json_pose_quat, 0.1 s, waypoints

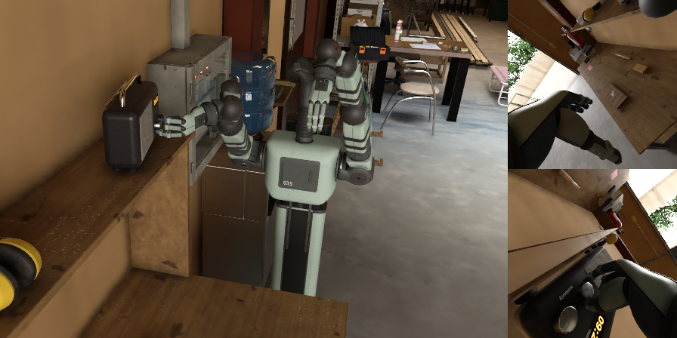R 636 -321 577, 18 -98 0, 98 18 -10, 8, tips 4 25 105, 22 54 105, 5 38 59, -8 34 53. L 465 61 572, 0 0 -100, -100 0 0, 81, tips 13 10 103, 18 -89 104, 3 -89 105, -11 -90 102. Camera 1818 171 1078, -88 -18 -44, -22 97 4
{"right": {"position": [0.636, -0.321, 0.577], "rotation": [0.517, 0.425, 0.566, -0.481], "gripper": 0.008, "thumb": [0.004, 0.025, 0.105], "index": [0.022, 0.054, 0.105], "middle": [0.005, 0.038, 0.059], "ring": [-0.008, 0.034, 0.053]}, "left": {"position": [0.465, 0.061, 0.572], "rotation": [0.000, 0.707, -0.707, -0.001], "gripper": 0.081, "thumb": [0.013, 0.010, 0.103], "index": [0.018, -0.089, 0.104], "middle": [0.003, -0.089, 0.105], "ring": [-0.011, -0.090, 0.102]}}

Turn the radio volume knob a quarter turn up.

{"right": {"position": [0.636, -0.321, 0.576], "rotation": [0.513, 0.426, 0.567, -0.483], "gripper": 0.000, "thumb": [0.013, 0.036, 0.102], "index": [0.018, 0.044, 0.101], "middle": [0.005, 0.038, 0.058]}, "left": {"position": [0.465, 0.060, 0.572], "rotation": [0.000, 0.707, -0.707, 0.000]}}
